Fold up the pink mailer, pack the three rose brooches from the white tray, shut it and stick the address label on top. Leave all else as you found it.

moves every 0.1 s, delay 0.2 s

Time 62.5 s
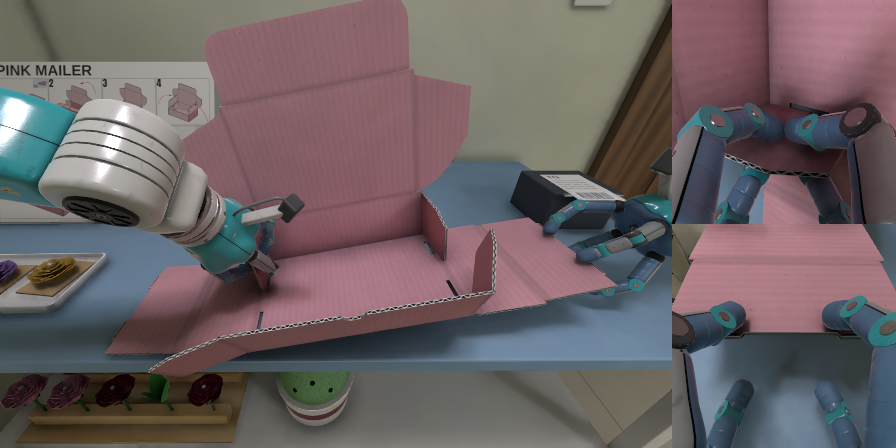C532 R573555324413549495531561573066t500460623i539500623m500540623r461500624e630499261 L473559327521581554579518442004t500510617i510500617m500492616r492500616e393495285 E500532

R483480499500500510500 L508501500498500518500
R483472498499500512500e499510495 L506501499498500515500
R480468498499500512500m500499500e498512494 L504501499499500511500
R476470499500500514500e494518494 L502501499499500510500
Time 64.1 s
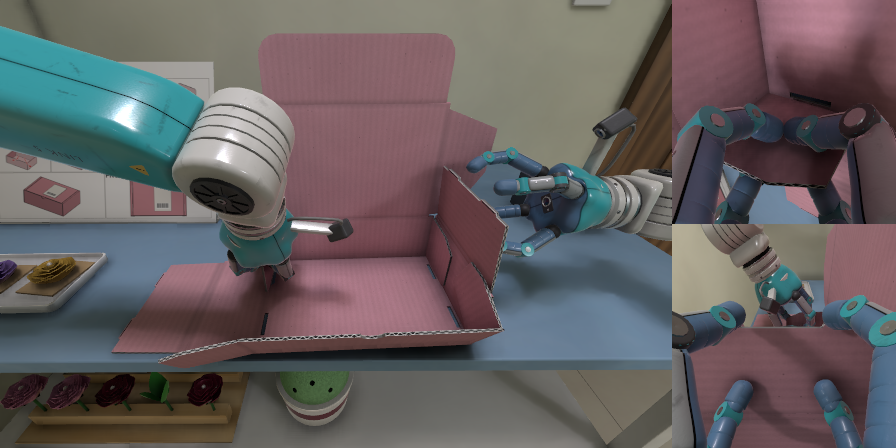C532 R539535322400494494492570571065t500460623i540500623m500539623r460500623e614524257 L476559328489584553568545442004t500509616i510500617m500492617r493500616e413492293 E500532

R495520499501500479500r499500500 L499501499499500495500
R493515499502500472500 L499501498500500495500
R492510500502500469500 L500501498500500496500
R491507499502500468500 L500501499500500497500
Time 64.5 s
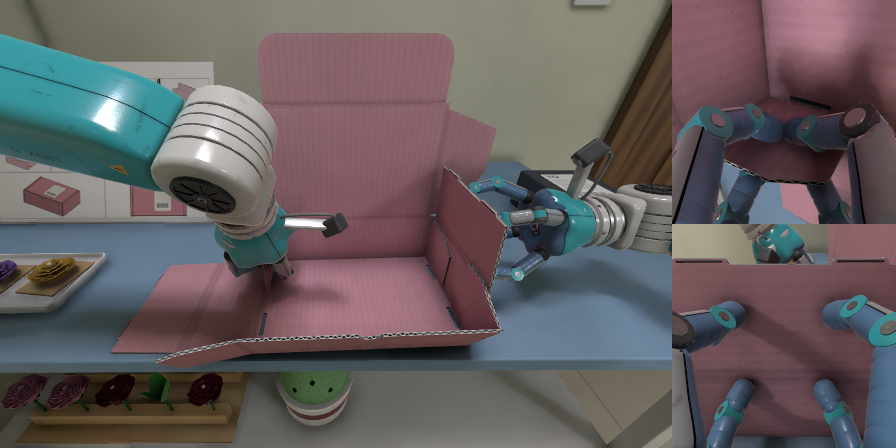C532 R538545322401509494503570571066t500460623i540500623m500539623r461500623e614523258 L476559328495585552571540442004t500509616i510500617m500492617r493500616e410492293 E500532

R492506499501500471500e512465521
R495504499500500481500
Ri497500500
Ri496500500
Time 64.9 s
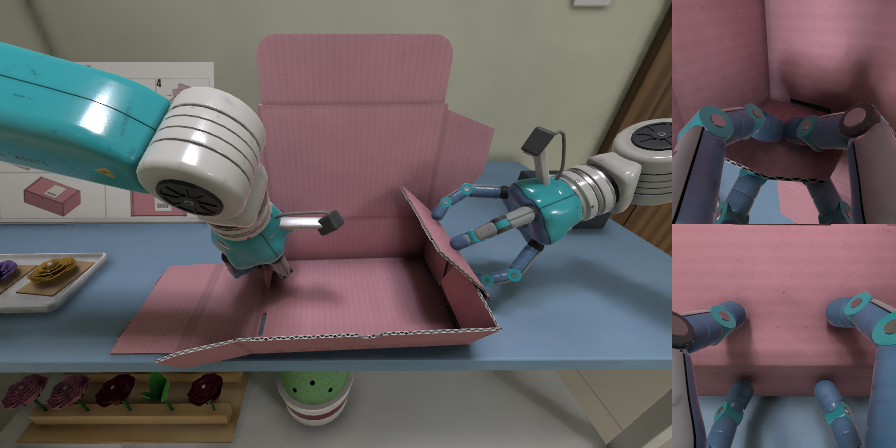C532 R535549322414551496532560573066t500460623i542500623m500540623r460500623e621510265 L476559328498585553572538442004t500509616i510500617m500492617r493500616e408492292 E500532

hold
R500501499499500499500i495500500
R498502495500501493500
R497503492500502486500i494500500
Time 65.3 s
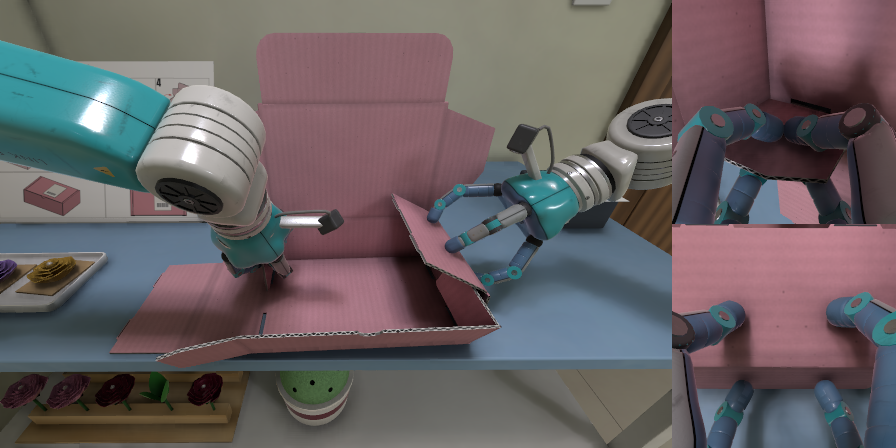C532 R535550322418556496536558573066t500460623i542500623m500540623r460500623e621507266 L476559328498585553572538442004t500509616i510500617m500492617r493500616e408492292 E500532

R495504492500501483500
R496504496499500484500i493500500
R497504497499500490500
Rt500501499
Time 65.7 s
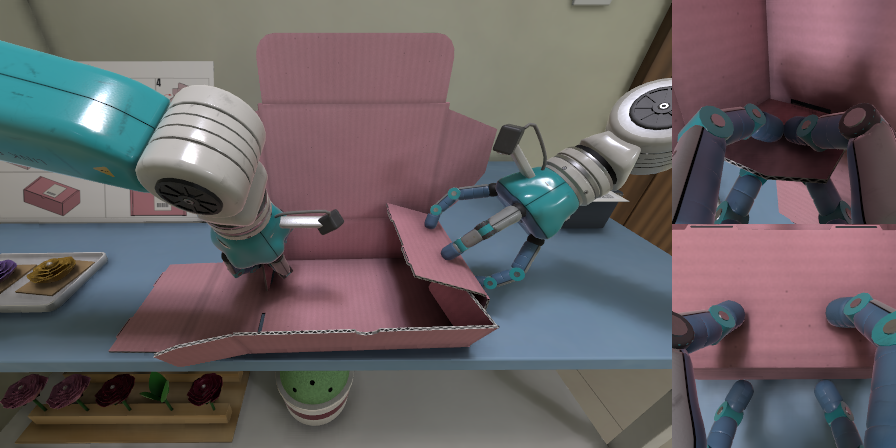C532 R534550320427569499546550573067t500460623i542500623m500540623r460500623e622502269 L475559328498585553572538442004t500509616i510500617m500492617r493500616e408492292 E500532

R499504497i493500500
hold
R498504498498499498500t500501500i492500499
R497505497498499493500
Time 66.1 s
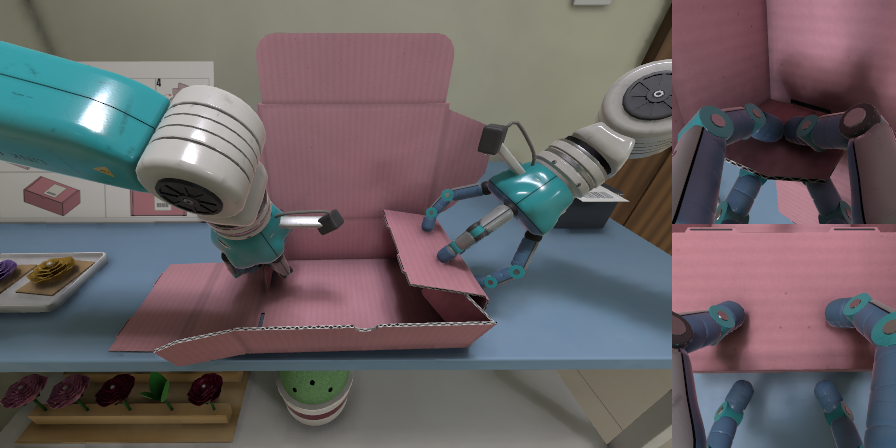C532 R534550320433574500550546573066t500460623i541500623m500540623r460500623e622499271 L475559328498585553572538442004t500509616i510500617m500492617r493500616e408492292 E500532

R496506497499499488500
Rt500501501i492500500
R497508497498499495500
Ri491500500
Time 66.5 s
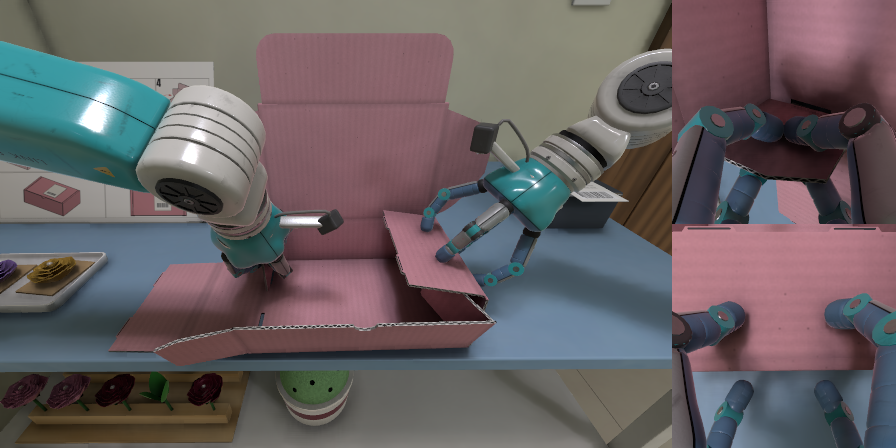C532 R534550321439579500554542573066t500460622i541500623m500540623r460500623e620497274 L475559328498585553572538442004t500509616i510500617m500492617r493500616e408492292 E500532

hold
hold
R498507496498500504500 L500503499
R499506495498500509500 L500505499
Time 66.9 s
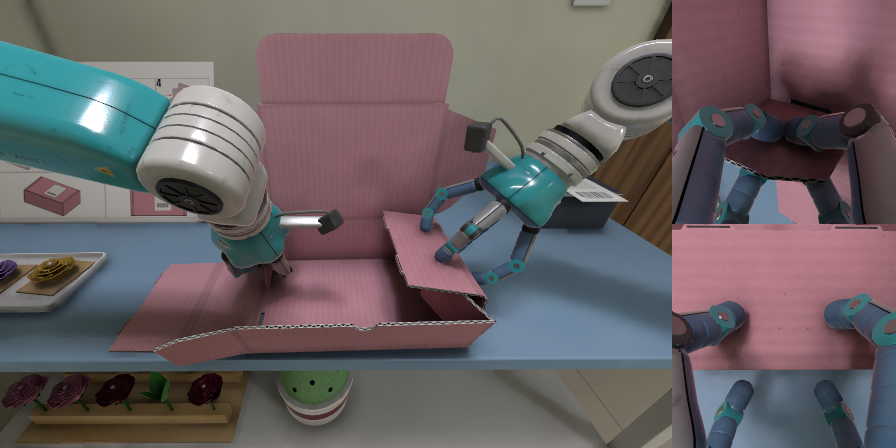C532 R534550321440580499554541573066t500460623i541500623m500540623r460500623e620496274 L475559328498585553572538442004t500509616i510500617m500492617r493500616e408492292 E500532

R501504494498501512500t500501501i491500500 L500506498
R502502494498500512500i491500500 L500507498
R502501493498499507500 L500507499
R501500489498498502500t500499499
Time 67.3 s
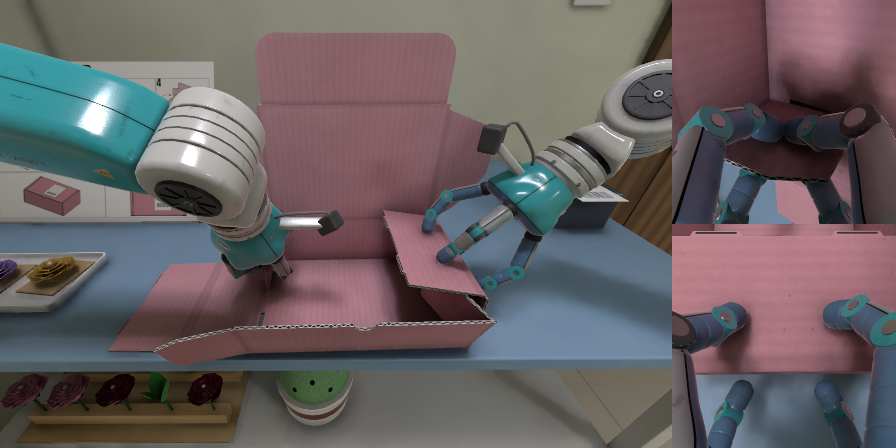C532 R534550320431572499549548572065t500461623i540500623m500540623r460500623e622500270 L476559327498585553572538442004t500509617i510500617m500492616r493500616e408493292 E500532

R500500485497497500500
R501500482496496500500i495500500
R501500480496496500500i496500500
R501501479496497500500i497500499
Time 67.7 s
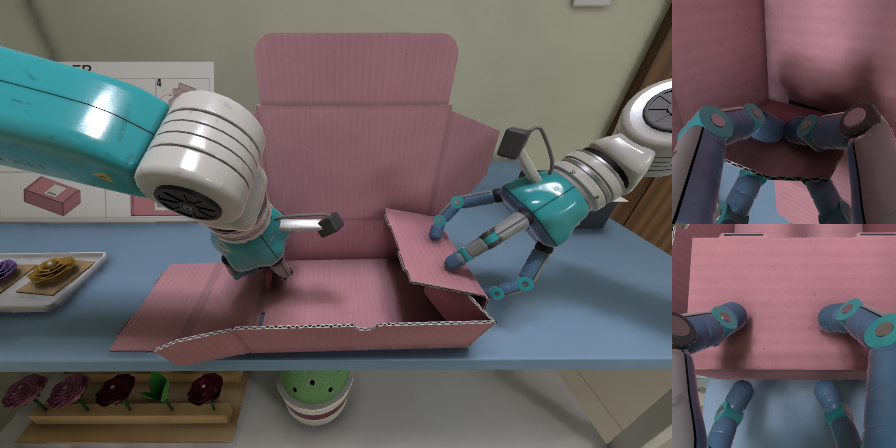C532 R534550316426568496545553572066t500461623i537500623m500540623r460500623e624502267 L476559327498584554572538443004t500509617i510500617m500492616r493500616e408493292 E500532

R500501479497497499500i497500499
R500501479i497500499e507496493
R500501480500498500500e507496492
R501501481501498500500i497500500
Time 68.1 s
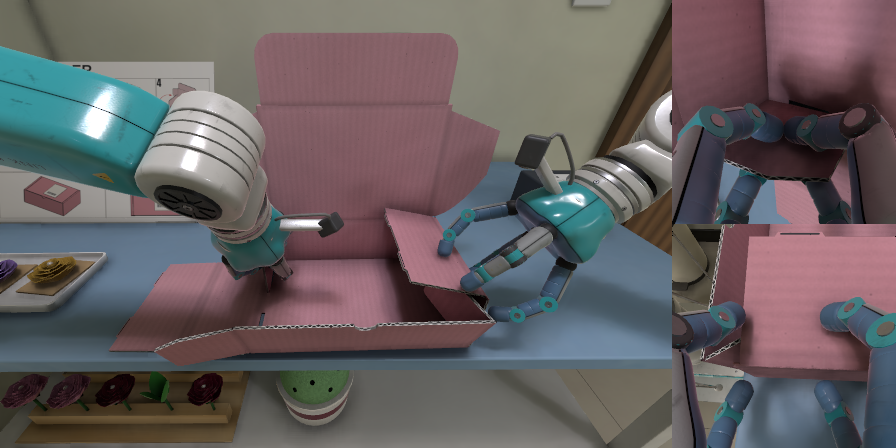C532 R535550307427568491542555572066t500460623i538500623m500540623r460500623e627501264 L476559327498584554572538443004t500509617i510500617m500492616r493500616e408493292 E500532

R500501484
R500501489500499500500i498500500
R500501494
hold
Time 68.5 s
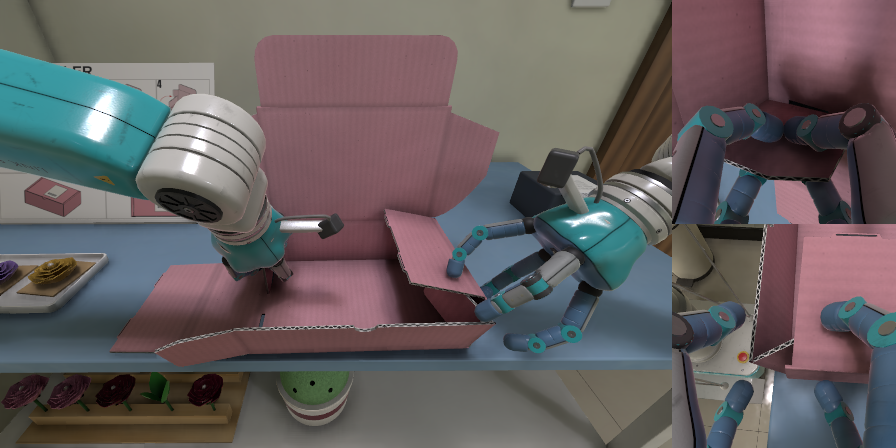C532 R535551300427568491540554574066t500460623i539500623m500540623r460500623e630500261 L476560328498584554572538443004t500509617i510500617m500492616r493500616e408493292 E500532

Ri497500499
hold
R500501499500500500500
R500501500504500501500
R500503501510500501500
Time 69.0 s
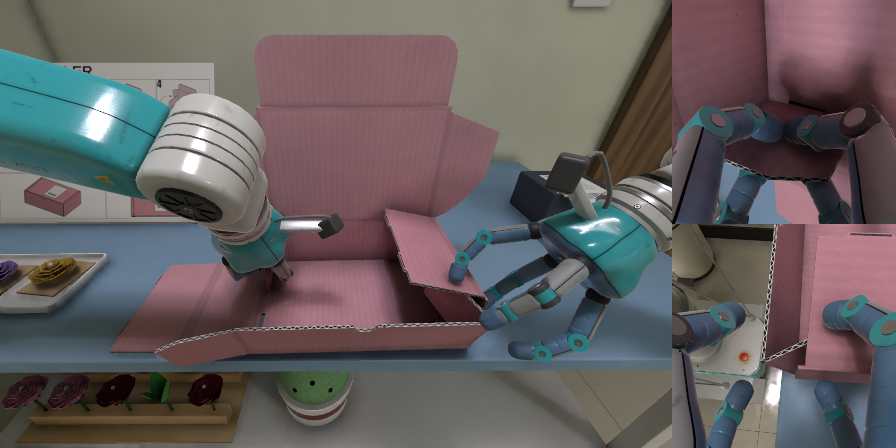C532 R535551298427568491540554574066t500460623i540500623m500540623r460500623e630500260 L476560327498584554572538443004t500509617i510500617m500492616r493500616e408493292 E500532

R500505502516500501500
R500506503521501502500i497500500
R500506504523501502500
R500505505523501502500
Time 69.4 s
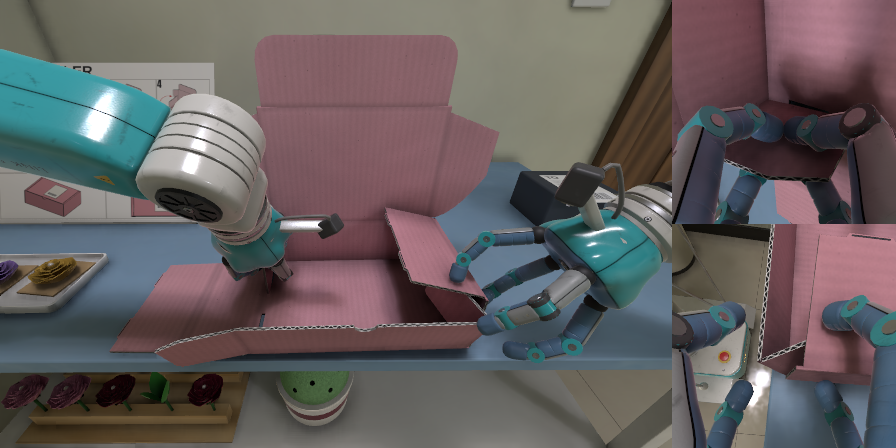C532 R535552299426567501540543581066t500460623i539500623m500540623r460500623e632501257 L476560328498584554572538443004t500509617i510500617m500492616r493500616e408493292 E500532

R500505505524502502500
R500504505522502501500i498500501
R500503507514501500500
R499501508i499500501
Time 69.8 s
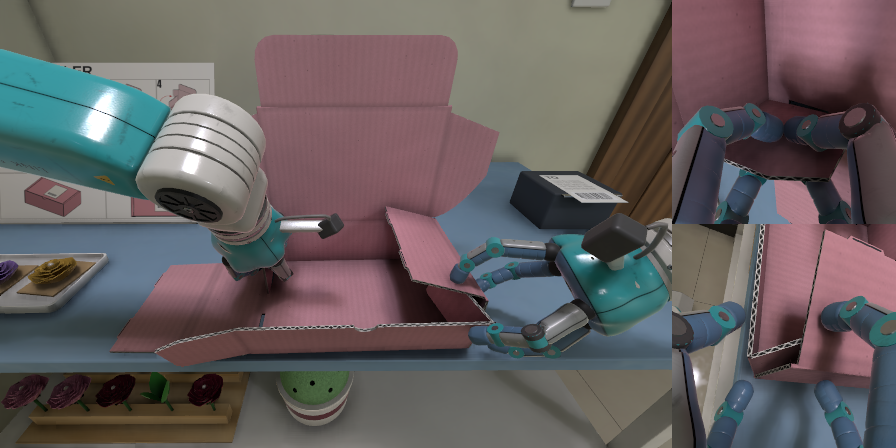C532 R535554301424560525540514590066t500460623i539500623m500540623r460500623e634504249 L476560328498584554572538443004t500509617i510500617m500492616r493500616e408493292 E500532

R499501509
R500500509
R500500508i498500500
R500500508
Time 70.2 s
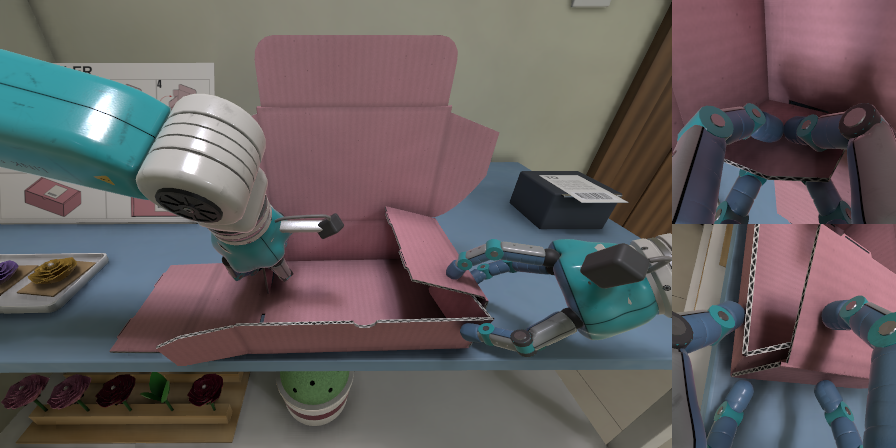C532 R535554304424556532541503591066t500460623i540500624m500540623r460500623e634507247 L476560328498584554572538443004t500509617i510500617m500492616r493500616e408493292 E500532

Ri498500499
Rt500501501
hold
hold
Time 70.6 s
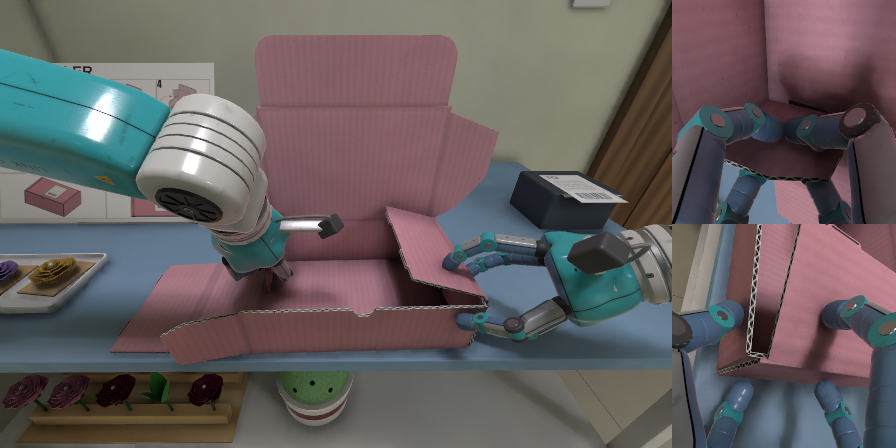C532 R535554307424556532541503591067t500459623i540500624m500540623r460500623e633506249 L476560328498584554572538443004t500509617i510500617m500492616r493500616e408493292 E500532

R498501499498503495500t500502500
R497501498496506490500
R496501498496507487500
R496501499496508487500
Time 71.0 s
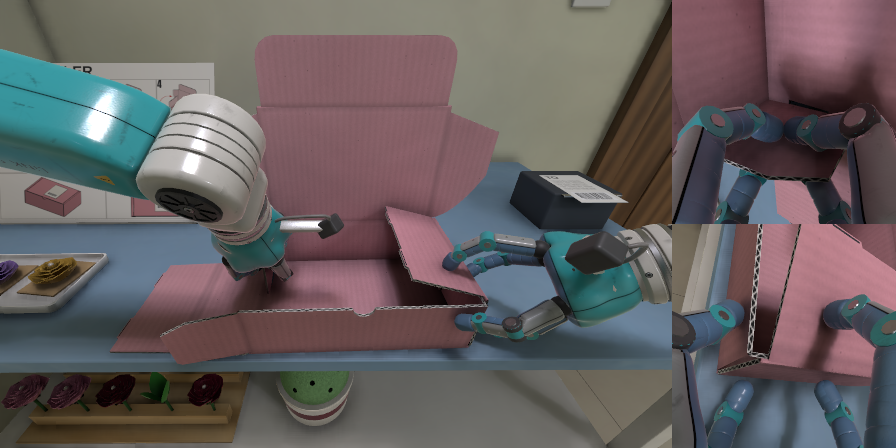C532 R534554306426558533542503591067t500460624i540500623m500540623r460500623e633507249 L476560328498584554572538443004t500509617i510500617m500492616r493500616e408493292 E500532

R496501499495508487500t500501499
R496501499495507487500
R496501499495507486500
R497501499495507487500i498500501
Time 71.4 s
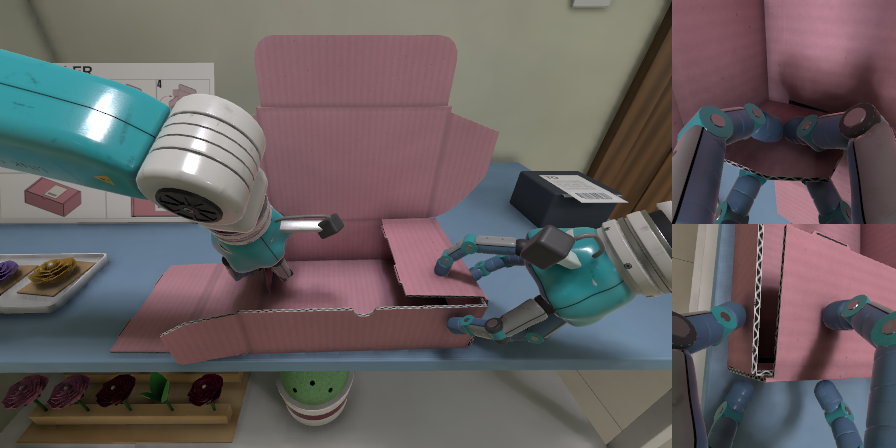C532 R534555306441572536552500585066t500461624i540500623m500540623r460500623e628513251 L476560328498584554572538443004t500509617i510500617m500492616r493500616e408493292 E500532

R498501500496504491500
hold
hold
Rt500499500i497500500
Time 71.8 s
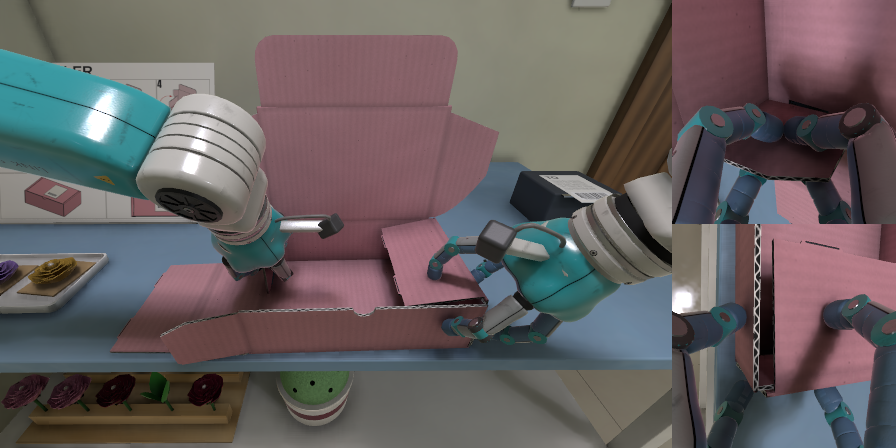C532 R533555305457583536559495581065t500461623i540500623m500540623r460500623e622516257 L476560328498584554572538443004t500509617i510500617m500492616r493500616e408493292 E500532

hold
R500499500494500499500e499494509
R500498499487499499500
R500496498481499498500
